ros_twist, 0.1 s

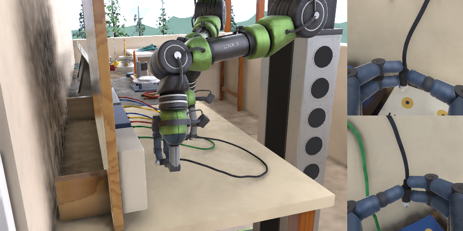R 301 131 67, 8 36 -93, 2 93 36, 5, tips 0 -10 127, 12 11 131, -12 13 131. L 393 262 69, 8 -32 -94, -1 95 -32, 5, tips 0 10 127, 12 -11 130, -12 -13 130. Base. Camera 548 921 395, -25 -92 -30, -96 27 -3

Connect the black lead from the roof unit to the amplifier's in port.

right_twist: {linear: {x: 0.182, y: 0.078, z: -0.013}, angular: {x: 0.04, y: -0.01, z: 0.12}}
right_gripper: {position: 0.000}
right_thumb: {thumb_x: 0.000, thumb_y: 0.000, thumb_z: 0.000}
right_index: {index_x: 0.000, index_y: 0.000, index_z: 0.000}
right_middle: {middle_x: 0.000, middle_y: 0.000, middle_z: 0.000}
left_twist: {linear: {x: 0.022, y: 0.020, z: -0.014}, angular: {x: 0.01, y: 0.00, z: -0.10}}
left_gripper: {position: 0.000}
left_thumb: {thumb_x: 0.000, thumb_y: 0.000, thumb_z: 0.000}
left_index: {index_x: 0.000, index_y: 0.000, index_z: 0.000}
left_middle: {middle_x: 0.000, middle_y: 0.000, middle_z: 0.000}
cmd_vel: {linear: {x: 0.000, y: 0.000}, angular: {z: 0.00}}
